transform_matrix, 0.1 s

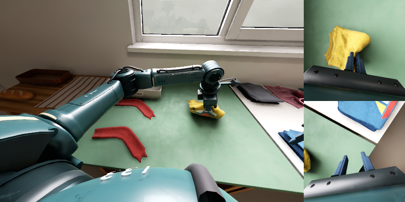R 410 -356 123, 8 -5 -100, -56 -83 0, 40. L 530 -94 83, 22 -29 -93, -98 -11 -20, 6. Base. Head 22 42. Camera 107 31 436, 69 28 -67, 38 -93 0
right matrix: 0.823 -0.562 0.080 0.410 -0.560 -0.827 -0.052 -0.356 0.095 -0.002 -0.995 0.123; gripper: 0.040
left matrix: 0.042 -0.975 0.218 0.530 -0.952 -0.105 -0.287 -0.094 0.302 -0.195 -0.933 0.083; gripper: 0.006
base: 0.000 0.000 0.000
head: 0.386 0.732

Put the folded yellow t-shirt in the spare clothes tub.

right matrix: 0.823 -0.562 0.079 0.410 -0.560 -0.827 -0.052 -0.356 0.095 -0.002 -0.995 0.123
left matrix: 0.051 -0.980 0.192 0.544 -0.952 -0.106 -0.288 -0.092 0.303 -0.168 -0.938 0.105; gripper: 0.007
head: 0.384 0.732
